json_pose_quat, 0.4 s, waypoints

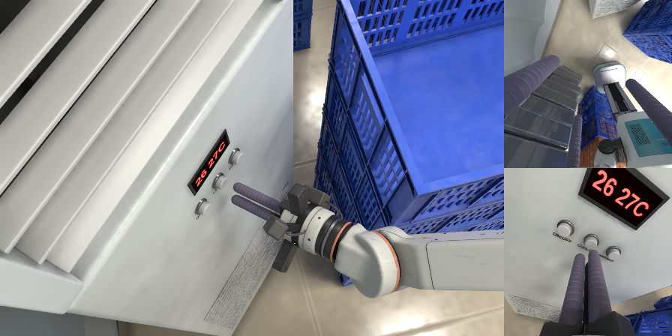R 846 -144 1282, 97 0 -26, 25 -26 93, 9. L 613 241 1384, 0 0 -100, 0 -100 0, 116. Camera 660 15 2007, 25 -26 -93, -85 -52 -8
{"right": {"position": [0.846, -0.144, 1.282], "rotation": [0.372, 0.630, 0.482, 0.482], "gripper": 0.009}, "left": {"position": [0.613, 0.241, 1.384], "rotation": [0.001, 1.000, 0.000, 0.001], "gripper": 0.116}}

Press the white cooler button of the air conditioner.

{"right": {"position": [0.864, -0.151, 1.282], "rotation": [0.373, 0.630, 0.482, 0.482], "gripper": 0.000}, "left": {"position": [0.614, 0.241, 1.383]}}
